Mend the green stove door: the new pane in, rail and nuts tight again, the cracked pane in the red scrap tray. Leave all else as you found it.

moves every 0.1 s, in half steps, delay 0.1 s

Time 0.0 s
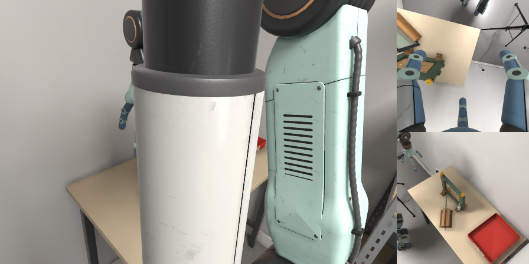C528 R475578387500600501413500451142t500418647i571541647m429541647e530494324

hold
B501499500
B503495500
B505491500
B508486500
B511482500
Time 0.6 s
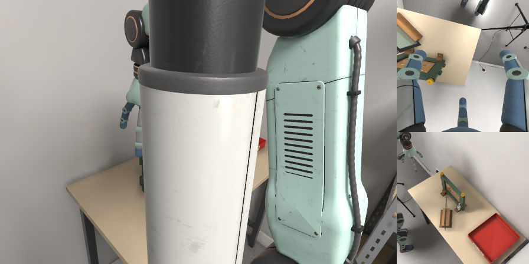C528 R476578389500600501413500451142t500418647i571541647m429541647e531494326

B513478500
B515475500
B517472500
B518468500
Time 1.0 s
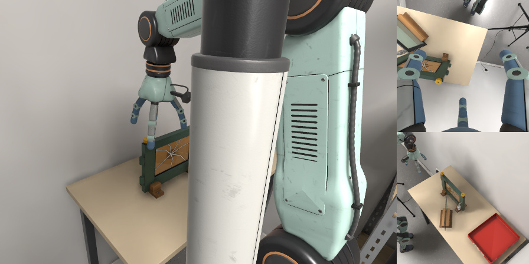C528 R482578399500600501413500451142t500418647i571541647m429541647e537494336

B519466500
B521465500
B522464500
B522464500
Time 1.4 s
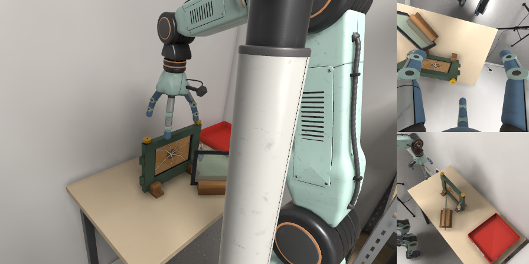C528 R491578413500600501413500451142t500418647i571541647m429541647e545494351

B522463500
B521463500
B520465500
B519467500
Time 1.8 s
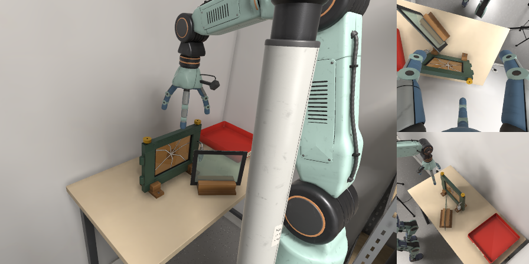C528 R500578430500600501413500451142t500418647i571541647m429541647e555494367

B518469500
B517472500
B515475500
B513478500
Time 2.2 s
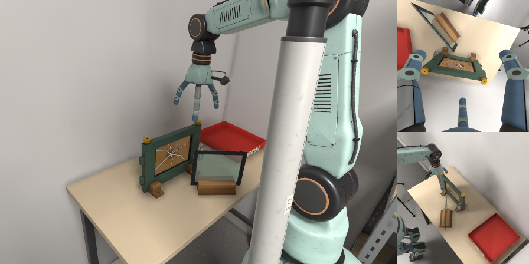C528 R508578444500600500413500451142t500418647i571541647m429541647e563494381

B510482500
B508487500
B505491500
hold
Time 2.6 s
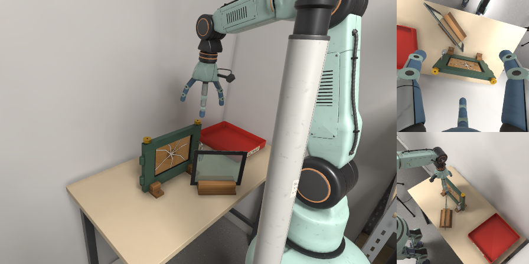C528 R513578452500600500413500451142t500418647i571541647m429541647e568494389

hold
hold
hold
hold
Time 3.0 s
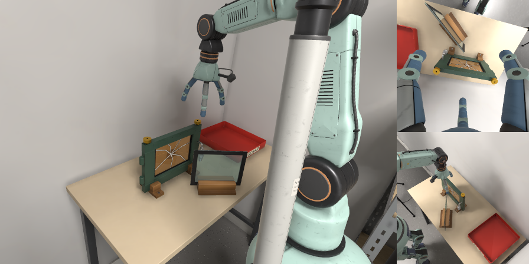C528 R513578453500600501413500451142t500418647i571541647m429541647e568494390

hold
hold
R500500500500504500500t500501500i499500500m501500500
R499504507500524500500t500512500i490494500m510494500
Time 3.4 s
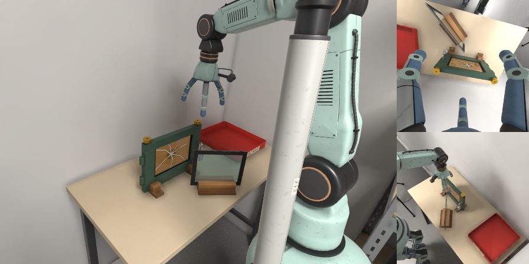C528 R513578453500600501413500451142t500418647i571541647m429541647e568494390

R500508516500550500500
R499512523500576500500t500510499i491495499m509495499
R498514526500594500500t500507499i491495499m509495499
R498514529500600500500t500506500i490495500m510495500
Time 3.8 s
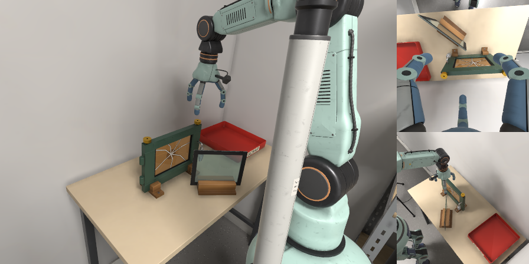C528 R513580456500600500401500485124t500430647i560535647m440535647e567495392

R499516530500602500500t500506500i490494500m510494500
R500516530500602500500t500506500i489494500m511494500
R500516530500604500500t500507500i490494500m510494500
R499514528500604500500t500508500i490494500m510494500
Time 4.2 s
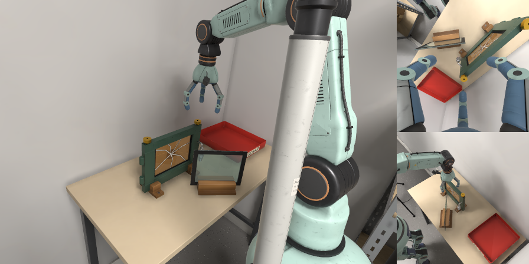C528 R513583462500600500419500558100t500438646i549528647m451528647e564497397

R499514530500604500500t500508500i490494500m510494500
R499516530502602499500t500509500i490494500m510494500
R499516530502602499500t500509500i490494500m510494500
R499514528501602502500t500511500i490494500m510494500
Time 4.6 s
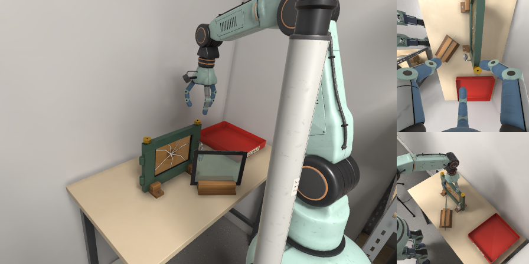C528 R513586469500600500484500599075t500448646i537521647m463521647e561500402

R499514528501602502500t500512500i496497500m504497500
R499516528500602500500t500512500i496497500m504497500
R498516529500602500500t500512500i497498500m503498500
R499516530502602499500t500510498i484491495m516491495
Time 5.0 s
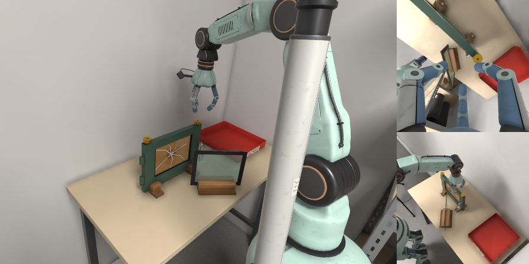C528 R512590475500600500559500581054t500462647i529516647m471516647e559503407

R500516530502602499500t500504500i498499500m502499500
R498520526500602500500t500512496i486492494m514492494
R499526523501602502500t500500501i506504502m494504502
R500534521500600500500
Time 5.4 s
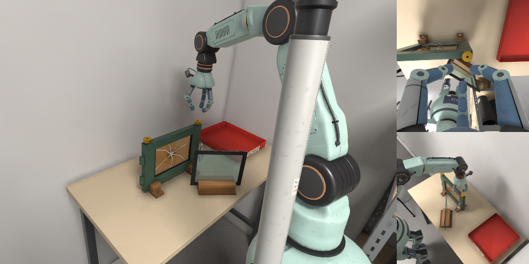C528 R512593482500600500599500516033t500472645i520511645m480511645e556506412

R501542518500600500500t500494502
R498548513502592499500
R499550507502578499500
R499540503500546500500
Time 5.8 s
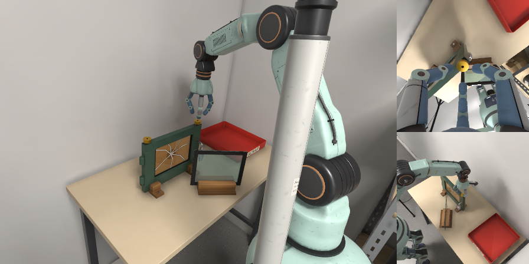C528 R512602486500600500584500445043t500470646i525515646m475515646e554510417

R500524500
R502512499500502500500
hold
R500502500
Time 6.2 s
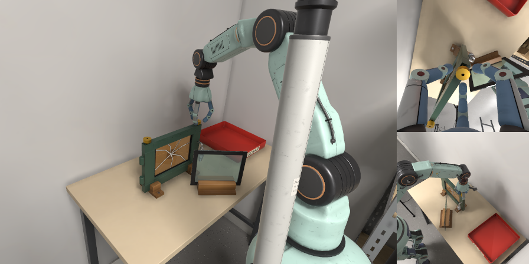C528 R512609486500600500570500429044t500470646i526515646m474515646e553512419

hold
hold
hold
R500504500t500502499i498498499m503499499
R500508500t500506498i492495497m508495497
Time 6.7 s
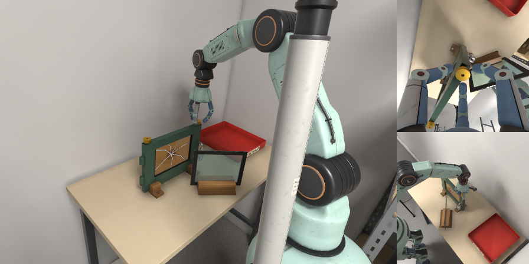C528 R512609486500600500570500429044t500470646i526515646m474515646e553512419

Rt500510500i491495500m509495500
Rt500509501i492495501m508495501
R499500498t500504501i499499501m501499501
Rt500501498i496498497m505497497
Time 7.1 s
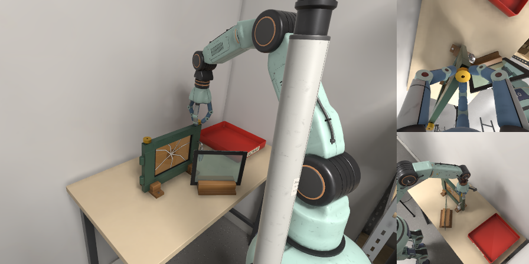C528 R512610486500600500571500429027t500478646i518510646m481511646e553512419

Rt500506496i490495494m510494494
R500500500500492500500t500507496i488494494m511494494
R500498500500450500500t500509496i487493494m512493494
R500498500500406500500
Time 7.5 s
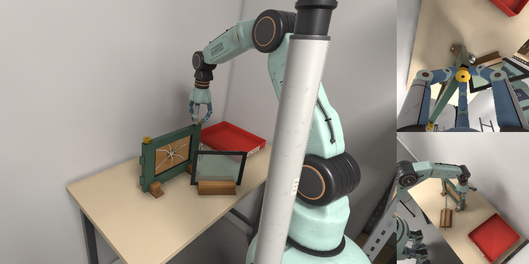C528 R512610486500600500572500431024t500479645i517510645m483510645e553512419

R498498501498386501500t500510496i487493493m514493493
R500498500498382501500t500512495i485491492m516492492
R500498500501382502500t500513495i483490491m518491491
R500498500501384502500
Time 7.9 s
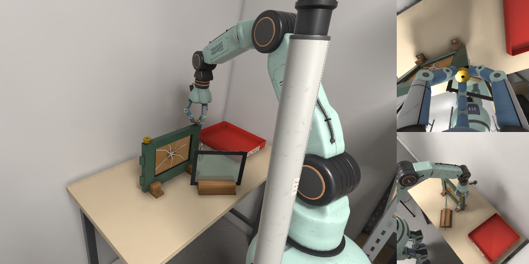C528 R512610486500600500600500503023t500480645i517510645m483509645e553512419

R500498500500382500500i484490491
R500500500500382500500
R500500500500382500500
R500498500498380501500
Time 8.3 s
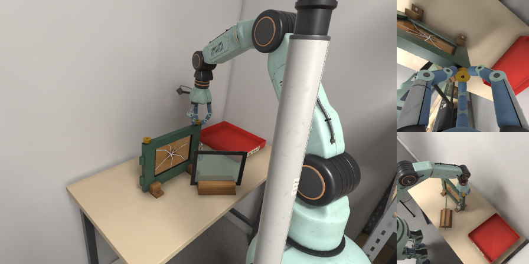C528 R512610486500600500561500580023t500480645i516509645m483509645e553512419

R500500500498382501500
R500500500501382502500
R500498500501382502500
R500500500500382500500
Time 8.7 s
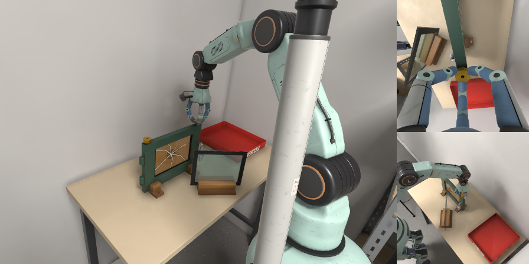C528 R512610486500600500475500597023t500480645i516509645m483509645e553512419

R500500500500382500500
R500498500500382500500
R500500500500384500500
R500500500500382500500
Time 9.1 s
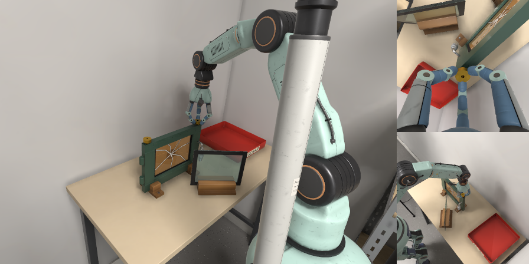C528 R512610486500600500409500541023t500480645i517509645m483509645e553512419

R500498500500382500500
R498500501500382500500t500513494m518492490
R498500501500382500500
R500498500500382500500t500510495i487493493m514494493
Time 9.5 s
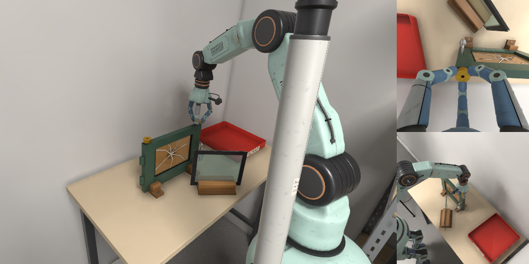C528 R512610486500600500411500454023t500480645i517509645m483509645e553512419

R500500500498382501500t500503499i495498498m505498498
R500500500498400501500t500499500i501501500m499500500
R500500500500480500500t500497500i502501500m497501500
R500500500502570499500t500496500i504502500m496502500
